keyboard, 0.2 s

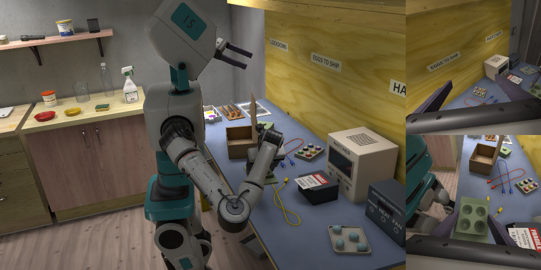R 159 716 1156, -8 80 60, 99 0 13, 84. L 165 374 1541, 88 42 -23, -31 12 -94, 128. Base. Camera 859, -4 43 90, 100 9 0

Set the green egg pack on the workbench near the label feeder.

R> a12 f37 w22 q3 x1
